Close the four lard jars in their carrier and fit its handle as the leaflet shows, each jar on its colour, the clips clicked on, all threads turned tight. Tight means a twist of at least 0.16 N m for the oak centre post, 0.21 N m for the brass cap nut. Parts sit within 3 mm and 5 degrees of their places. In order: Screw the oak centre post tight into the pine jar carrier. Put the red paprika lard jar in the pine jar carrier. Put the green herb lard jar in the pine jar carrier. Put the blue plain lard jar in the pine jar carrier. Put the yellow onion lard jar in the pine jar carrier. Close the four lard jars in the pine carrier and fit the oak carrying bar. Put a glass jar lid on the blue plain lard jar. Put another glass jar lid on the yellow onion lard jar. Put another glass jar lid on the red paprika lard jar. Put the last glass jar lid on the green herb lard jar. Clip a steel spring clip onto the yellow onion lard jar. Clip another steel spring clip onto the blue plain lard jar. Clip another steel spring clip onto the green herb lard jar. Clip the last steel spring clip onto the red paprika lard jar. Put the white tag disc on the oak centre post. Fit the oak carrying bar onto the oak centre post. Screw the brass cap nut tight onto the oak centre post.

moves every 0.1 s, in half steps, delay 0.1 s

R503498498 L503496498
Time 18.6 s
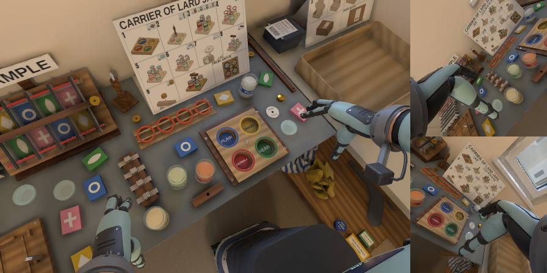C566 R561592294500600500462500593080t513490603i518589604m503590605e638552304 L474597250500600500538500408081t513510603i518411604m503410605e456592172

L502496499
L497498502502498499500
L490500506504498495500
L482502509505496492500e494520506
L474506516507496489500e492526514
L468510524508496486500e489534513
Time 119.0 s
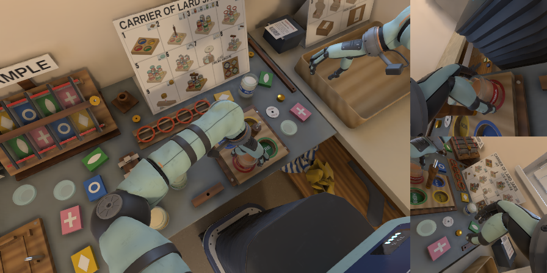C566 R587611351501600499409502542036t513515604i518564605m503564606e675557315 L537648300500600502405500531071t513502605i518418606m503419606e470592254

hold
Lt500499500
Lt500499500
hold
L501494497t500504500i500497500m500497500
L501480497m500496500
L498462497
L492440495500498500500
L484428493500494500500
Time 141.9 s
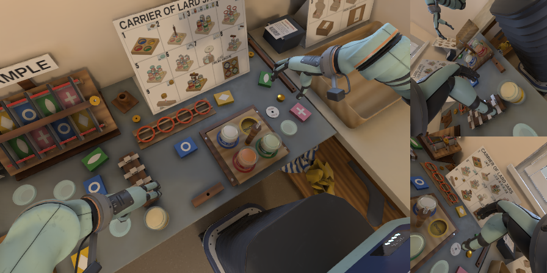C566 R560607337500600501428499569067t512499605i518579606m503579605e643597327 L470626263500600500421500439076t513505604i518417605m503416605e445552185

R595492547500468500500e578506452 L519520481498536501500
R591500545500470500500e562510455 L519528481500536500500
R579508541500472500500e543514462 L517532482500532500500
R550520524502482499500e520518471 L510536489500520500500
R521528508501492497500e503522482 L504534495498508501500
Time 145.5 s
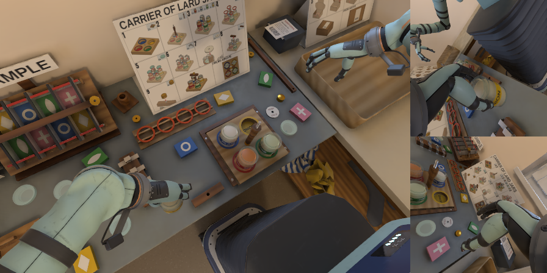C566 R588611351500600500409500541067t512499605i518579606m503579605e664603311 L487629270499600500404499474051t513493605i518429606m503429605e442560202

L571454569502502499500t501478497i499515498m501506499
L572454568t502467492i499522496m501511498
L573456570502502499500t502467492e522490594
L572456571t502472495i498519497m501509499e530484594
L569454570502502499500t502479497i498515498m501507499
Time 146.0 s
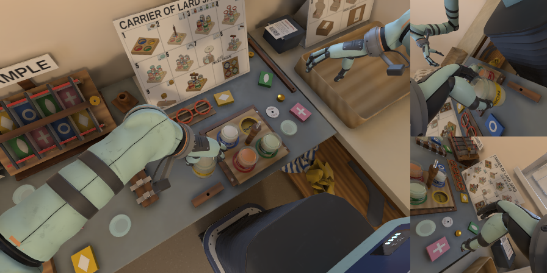C566 R588611351500600500409500541067t512499605i518579606m503579605e664603311 L506617290500600500403499475049t512491604i519430605m503429605e446560227

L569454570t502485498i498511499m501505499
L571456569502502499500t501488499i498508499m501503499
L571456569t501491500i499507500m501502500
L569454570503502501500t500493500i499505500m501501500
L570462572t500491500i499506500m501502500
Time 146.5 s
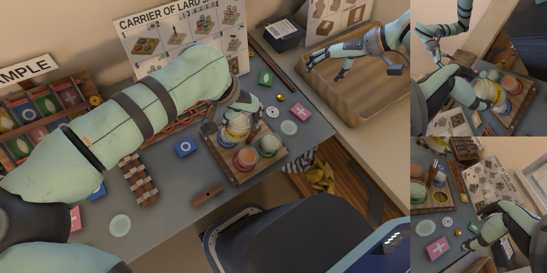C566 R588611352500600500409500541067t512499605i518579606m503579605e664603311 L526606311500600499403500477051t513493605i518429605m503429605e459556251

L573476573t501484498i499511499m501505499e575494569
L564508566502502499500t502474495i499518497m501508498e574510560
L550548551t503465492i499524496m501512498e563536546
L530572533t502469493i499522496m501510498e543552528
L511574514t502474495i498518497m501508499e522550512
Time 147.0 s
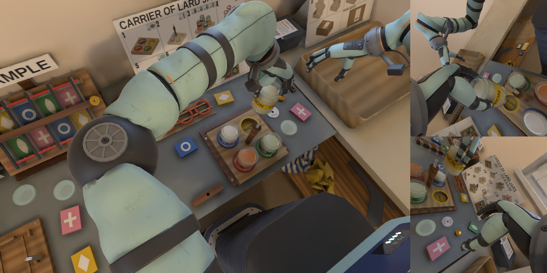C566 R588611352500600500409500541067t512499605i518579606m503579605e664603311 L544606330499600499402499479050t513492605i519430605m503429605e479557269

L501566502t501481497i498513498m501506499
L498556497t501486499i498510499m501504500
L498550497t501489499i498508499m501503499
L498550497t501492500i499506500m501502500
L498550497t501493500i499505500m501501500
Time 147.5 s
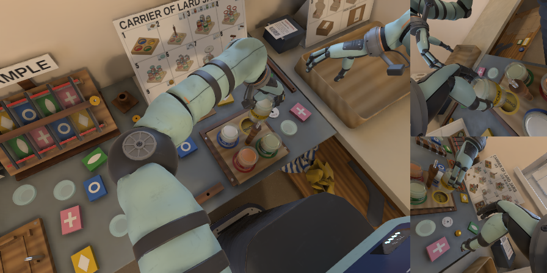C566 R588611352500600500409500541067t512499605i518579606m503579605e664603311 L546625332500600499402500479051t513493605i518429605m503429605e482569271

L500548496t501491500i499506500m501502500
L499544498t501484498i499511499m501505499
L499538498t501474496i499517498m501509499
L500524496t502466492i499523496m501512498
L500508496t502469493i499522496m501511498e504502502
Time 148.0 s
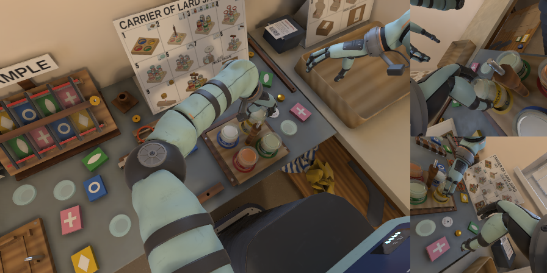C566 R588611352500600500409500541067t512499605i518579606m503579605e664603311 L546639332500600499402500479051t513492605i518429605m504428605e485578270

Lt501472494i499519497m500509498
Lt501477496i499516498m500508499
Lt500483498i499512499m501506499
Lt500487499i499509499m501504499
Lt500490500i499507500m501503500
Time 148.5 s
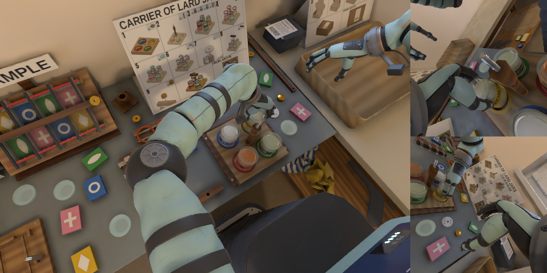C566 R588611352500600500409500541067t512499605i518579606m503579605e664603311 L546641332500600500402500479050t513492605i518430605m503429605e485578270

L497494495t500492500i499505500m501502500
Lt501490500i499506500
Lt501483498i499511499m501505499
Lt502471494i499519497m500510498
Lt503460489i499527494m500514497
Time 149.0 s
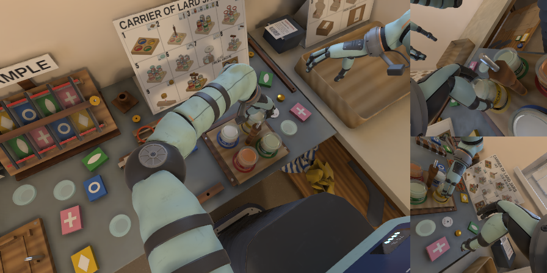C566 R588611352500600500409500541067t512499605i518579606m503579605e664603311 L546640331500600500402500479051t513492605i518429606m504428605e484578270

Lt502465491i499524495m500512498
L499502498503500501500t502470493i499521496m501511498
L500508500506500501500t501477496i499516498m501508499
L500514500506500501500t501484498i500512499m501506499
L499516498t500488499i500509500m501504500
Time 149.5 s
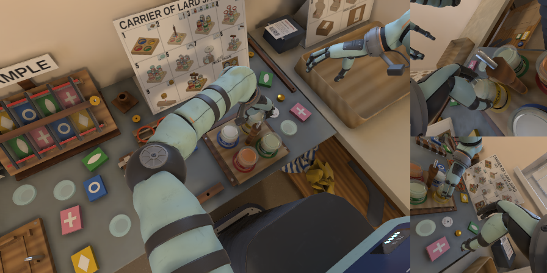C566 R588611352500600500409500541067t512499605i518579606m503579605e664603311 L546642332499600502402499479050t513492605i517430605m503429605e485579270

L499516498503500501500t500490499i500507499m501503499
L501514497t500492500i499506500m501502500
L500506496t500491500
Lt501484499i499509500m500504500
L499502498t502476497i499514498m500507499
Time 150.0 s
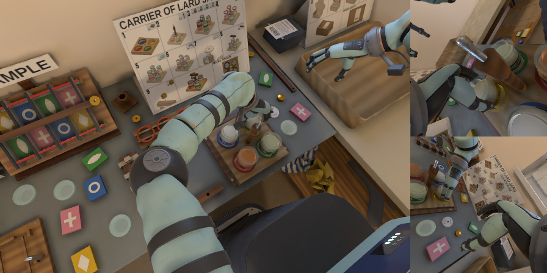C566 R588611351500600500409500541067t512499605i518579606m503579605e664603311 L546646332499600504402499479052t512494605i518430606m504428605e485582269

Lt503466492i499521496m500511498
L499498498
L499486498t503469494i499519497m501509499
L499472498t502474496i499516498m501507499
L501464497t502481498i500512499m501506499
R500496496 L501466494t501486498i500509499m500504499
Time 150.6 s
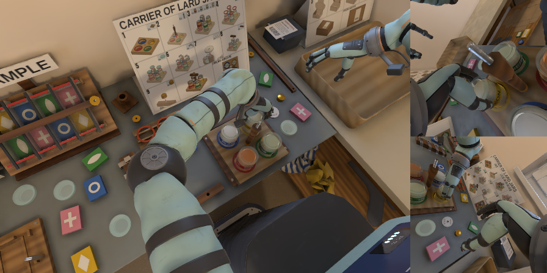C566 R588611352500600500409500541067t512499605i518579606m503579605e664603312 L546643332498600504402499479050t512492605i518430605m504429605e485580270

L500478496t501489499i500507499m500503499
Lt500492500i499505500m500502500
L499494498
Lt501487499i499508499m500504499
L500496496t501478497i499514498m500507499
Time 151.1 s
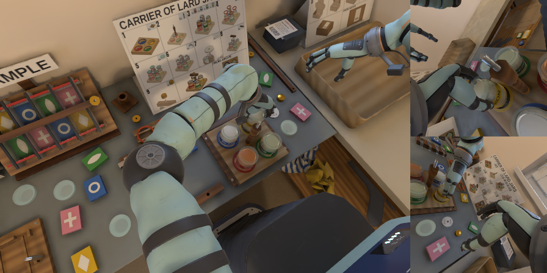C566 R588611352500600500409500541067t512499605i518579606m503579605e664603311 L546640332498600503402499479052t513493605i518429606m503428606e484578270

L499502494502500499500t502467492i499522496m500511498
L496508493t502466492m501512498
L497514495502500499500t502471494i500520497m501510498
L500518496t501477496i500516498m501508499
L500516496t501483498i500512499m501506499
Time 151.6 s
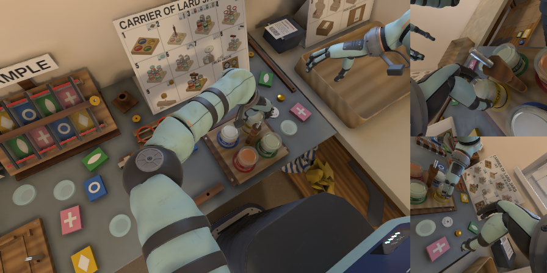C566 R588611352500600500409500541067t512499605i518579606m503579605e664603311 L545643332499600504402500479050t513492605i518430605m503429605e483580269

L498512497t500487499i499509500m500504500
Lt500490500i499507500m500503500
L501498497t500492500i499506500
Lt500491499
Lt501482498i499512499m500506499
hold
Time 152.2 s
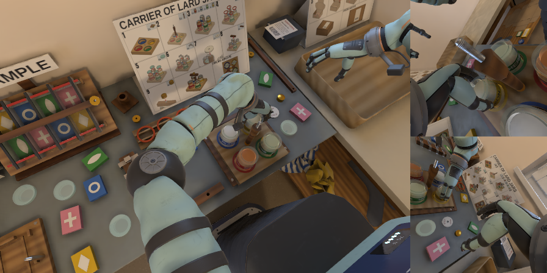C566 R588611352500600500409500541067t512499605i518579606m503579605e664603311 L545646332499600504402500479052t513493605i518429606m503428606e484582269

Lt500494500i500504500m500502500
Lt500501500i500499500m500499500
Lt500502500i500498500m500498500
Lt500502500i500498500m500498500
Lt500503500i500497500m500497500
Lt500506500i500494500m500494500
Li500494500
hold
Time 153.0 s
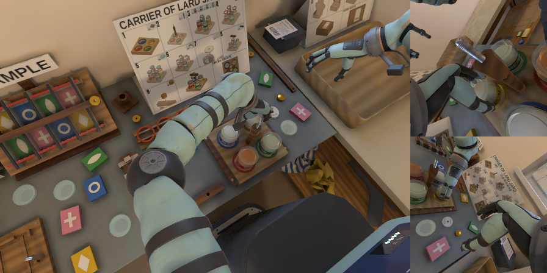C566 R588611352500600500409500541067t512499605i518579606m503579605e664603311 L545646332499600504402500479063t513499605i518423606m503423606e484582269

hold
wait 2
L498476497t500501500i500498500m501498500e497480502
L498452497
L490432499500494500500
L481428500500486500500
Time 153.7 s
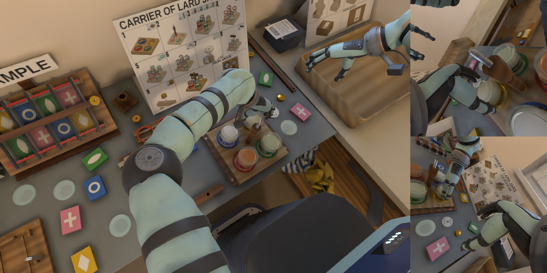C566 R588611352500600500409500541067t512499605i518579606m503579605e664603311 L545641332499600505402500479070t513502605i518419606m504420606e483578269

L464458503499476498500
L451494504499468498500
L447508505499464498500
L445510506499462498500
L448512506499462498500e476484484
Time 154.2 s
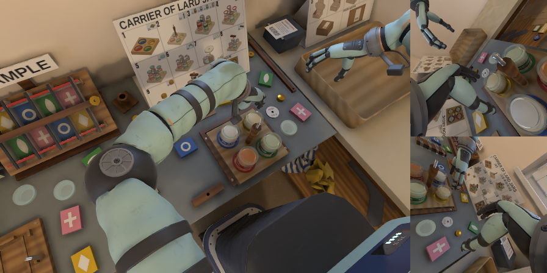C566 R588611352500600500409500541067t512499605i518579606m503579605e664603311 L535633333499600504410501456070t513502605i518419606m504419606e474571265

L448512506499462498500e480482486
L448510506499462498500e483484487
L448510506499464498500e487484489
L447510505500464500500
L447510505500462500500
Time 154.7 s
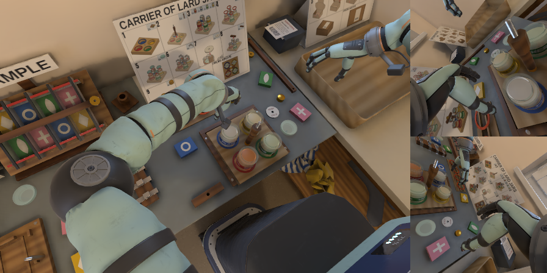C566 R588611352500600500409500541067t512499605i518579606m503579605e664603311 L520637336500600502433501426070t513502605i518419606m504419606e468566261

L448510506500462500500
L448510506500464500500
L448510506499464498500
L448512506499462498500
L448512506498462501500
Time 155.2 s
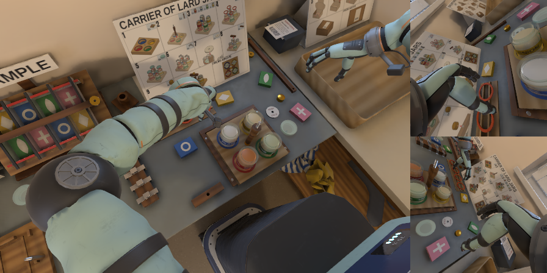C566 R588611352500600500409500541067t512499605i518579606m503579605e664603311 L505641338500600501463501407070t513502605i518419606m504419606e466562259

L448512506498462501500
L449516505500464500500
L455524504500468500500
L471530502500480500500
L488532500501492502500
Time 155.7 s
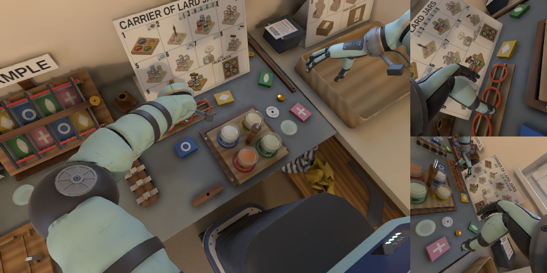C566 R588611352500600500409500541067t512499605i518579606m503579605e664603311 L491646341500600500497500400070t513502605i518419606m504419606e465567258

L499520498
hold
hold
hold
L498504497
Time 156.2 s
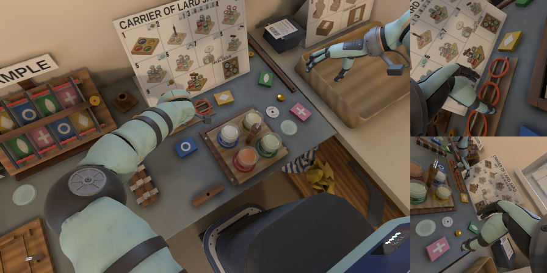C566 R588611352500600500409500541067t512499605i518579606m503579605e664603311 L490651341499600500501500400070t513502605i518419606m504419606e465571258

L496510498499500498500
L499514498
L499518498
L501520497
L498518497
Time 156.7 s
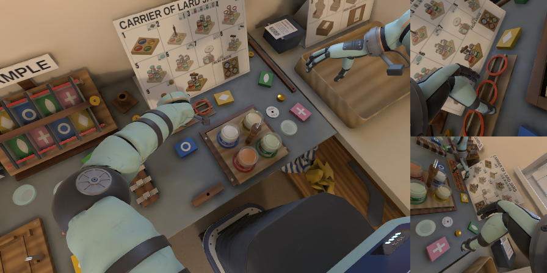C566 R588611352500600500409500541067t512499605i518579606m503579605e664603311 L489655341500600499501499400070t513502605i518419606m504419606e467573258

L500510496
L501502497
hold
hold
Lt501494500i500506500m500506500
Lt501493500i500508500m500508500
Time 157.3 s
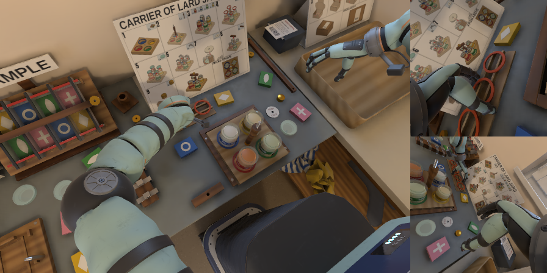C566 R588611352500600500409500541067t512499605i518579606m503579605e664603311 L489658341500600499501499400070t513502605i518419606m504419606e467576259

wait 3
Lt500499500
hold
Lt500499500
hold
hold
L500488496
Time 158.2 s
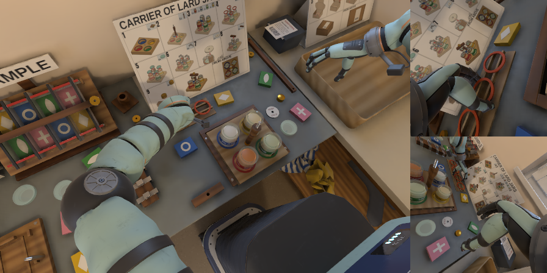C566 R588611352500600500409500541067t512499605i518579606m503579605e664603311 L489658341500600499501499400056t514495605i518427606m504427606e467576259

L500474496e497480502
L502456496e493466500
L504438495e489458497
L515420491500502500500e487444494
L528408485500504500500
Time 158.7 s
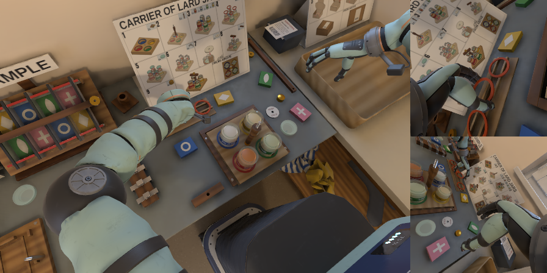C566 R588611352500600500409500541067t512499605i518579606m503579605e664603311 L490649341500600500501500400056t514495605i518427606m504427606e465569258

L546412476499508498500
L561420470499510498500
L575434466500510500500
L583448463500512500500
L588456460499512498500
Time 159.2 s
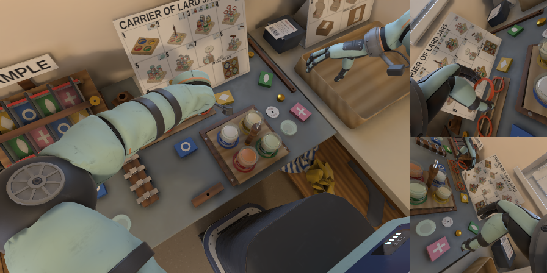C566 R588611352500600500409500541067t512499605i518579606m503579605e664603311 L504628335500600501494501400056t514495605i518427606m504427606e463554256

L592460458497512499500e522466517
L592462458498514501500t499499500e531466523
L590462459500512500500
L590462459499512498500t500499500
L590464459499514498500
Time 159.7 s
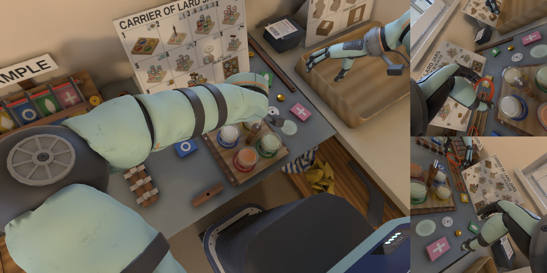C566 R588611352500600500409500541067t512499605i518579606m503579605e664603311 L529617325500600501482501402055t513495605i518427606m504427606e469545260

L592478458500514500500
L590496459500512500500
L575532466499510498500t501500500
L557564474499508498500
L530572484
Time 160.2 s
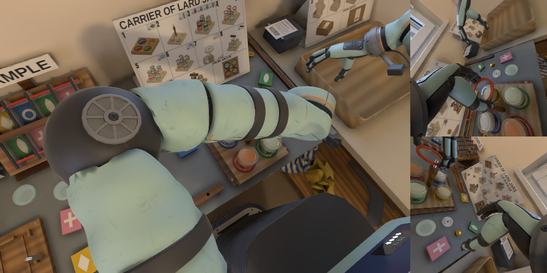C566 R588611352500600500409500541067t512499605i518579606m503579605e664603311 L553616314500600500471500404055t514495605i518427606m504427606e481544269

L511568491502502499500e513556513
L501560494
L500550496
L501540497
L501532497
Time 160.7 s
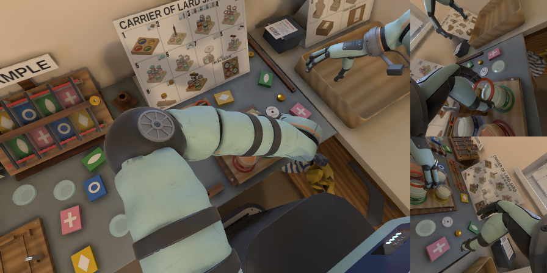C566 R588611352500600500409500541067t512499605i518579606m503579605e664603311 L557634313500600500469500405056t514495605i518427606m504427606e485559272

L499518498
hold
L498496497t499500500
hold
hold
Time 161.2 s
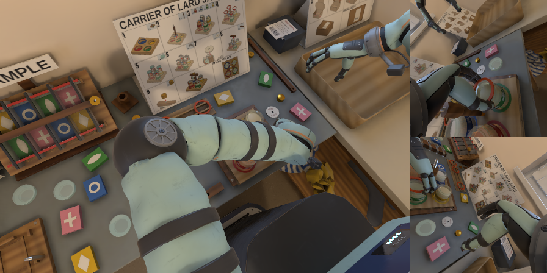C566 R588611352500600500409500541067t512499605i518579606m503579605e664603311 L557639313500600500469501405056t514495605i518427606m504427606e485563272

hold
L499500498
L499502498
L499504498t500499500
L499506498
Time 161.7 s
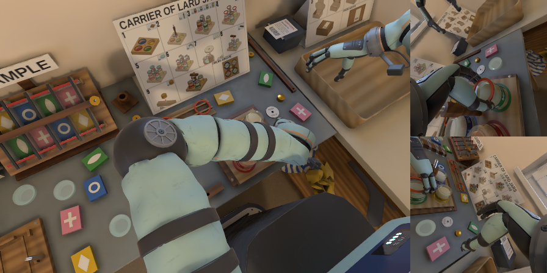C566 R588611352500600500409500541067t512499605i518579606m503579605e664603311 L557639313500600501469501405056t513495605i518427606m504427606e485564272

hold
hold
Lm499500499
hold
Lt499503500i500497500m500497500
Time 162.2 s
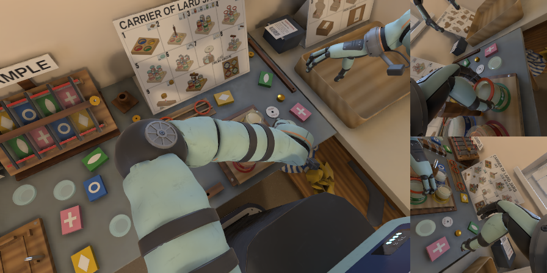C566 R588611352500600500409500541067t512499605i518579606m503579605e664603311 L557641313500600501469501405055t513495605i518427606m504427605e485565272

Lt499507500i500494500m500494501
Lt499506500m500494500
hold
Lt500501500
hold
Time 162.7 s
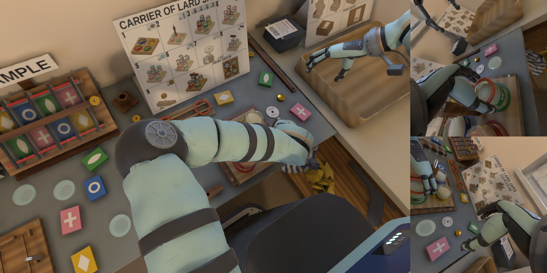C566 R588611352500600500409500541067t512499605i518579606m503579605e664603311 L557641313500600501469501405068t512501605i518421606m503420605e485565272

hold
L500478496t500501500i500499500m500499500
L496458498
L484438500500494500500
L467430504500488500500e481436488
L441452510500478500500
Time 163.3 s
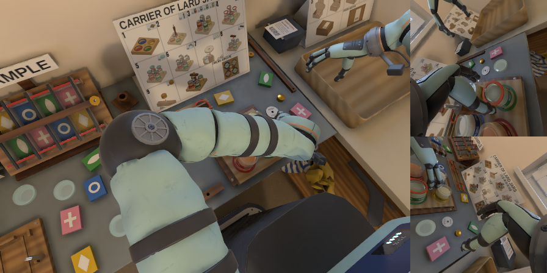C566 R588611352500600500409500541067t512499605i518579606m503579605e664603311 L555630313500600501472501404070t512502605i518420606m503419605e483558272

L419482517498468501500
L411504519498466501500
L409516520500466500500
L408522519500466500500
L408522519500464500500
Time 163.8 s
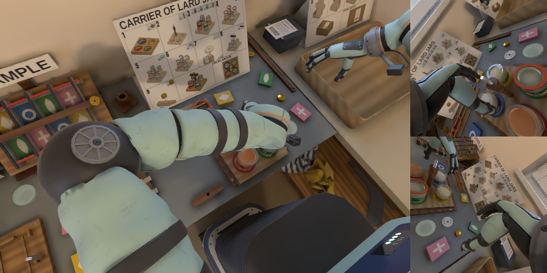C566 R588611352500600500409500541067t512499605i518579606m503579605e664603311 L532629319501600500501500400070t512502605i518420606m503419605e473553265

L411522519500464500500
L411522519501466502500e481510484
L410522518501466502500
L410522518500466500500
L411520519500466500500
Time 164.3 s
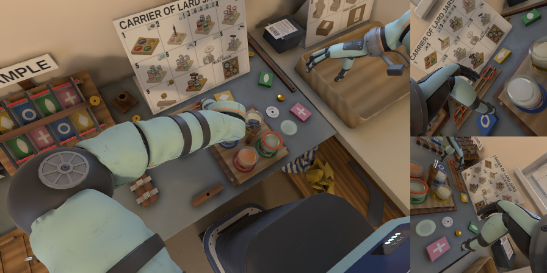C566 R588611352500600500409500541067t512499605i518579606m503579605e664603311 L507636325501600500535500406070t512502605i518420606m503419605e466557259

L409520520501464502500
L408522519501464502500
L412522517501466502500
L421528516501470502500e505522504
L434534515501474502500e510526508
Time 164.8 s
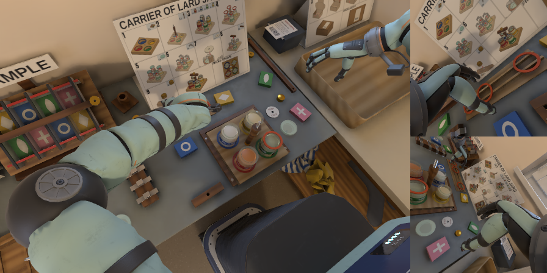C566 R588611352500600500409500541067t512499605i518579606m503579605e664603311 L482643330501600500564499423070t512502605i518420606m503419605e463562256

L460534508500484500500e510530508
L485532502e509526506
L497516499
L501502497501500502500
hold
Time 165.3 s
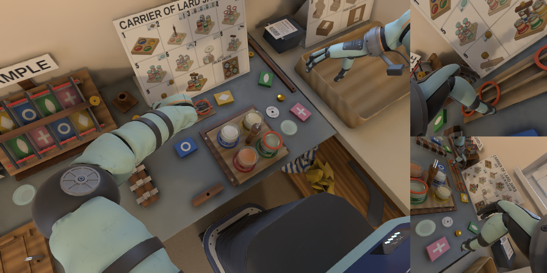C566 R588611352500600500409500541067t512499605i518579606m503579605e664603311 L474651332501600499571499429070t512502605i518420606m503419605e464568257

hold
hold
hold
L499504498
L499512498
L499516498503498501500
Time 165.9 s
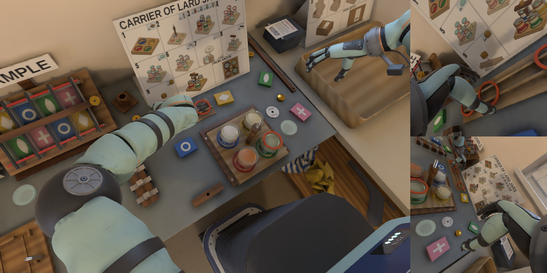C566 R588611352500600500409500541067t512499605i518579606m503579605e664603311 L474652333500600499571500429070t512502605i518420606m503419605e465568258

L499516498
L498518497
L498520497
L501512497
L501502497
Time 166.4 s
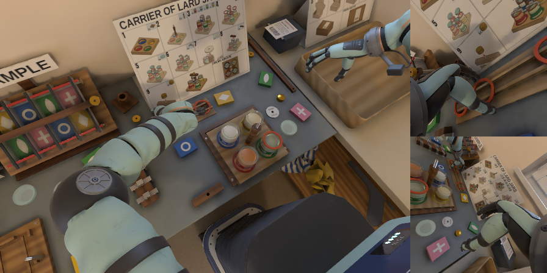C566 R588611352500600500409500541067t512499605i518579606m503579605e664603311 L474658333500600500571500430070t512502605i518420606m503419605e466573258

hold
hold
Lt501493500i500507500m500508500
hold
Lt501494500m500506500
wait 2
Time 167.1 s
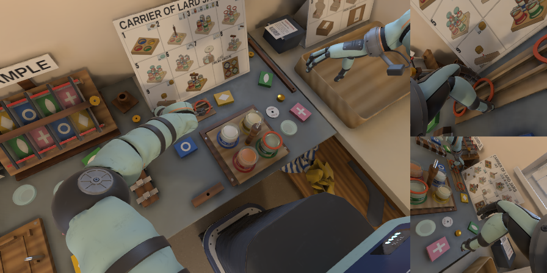C566 R588611352500600500409500541067t512499605i518579606m503579605e664603311 L474658333500600501571500430057t513496605i518426606m503426605e466573258

hold
hold
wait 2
L501488497
L501474497
L505458497500502500500
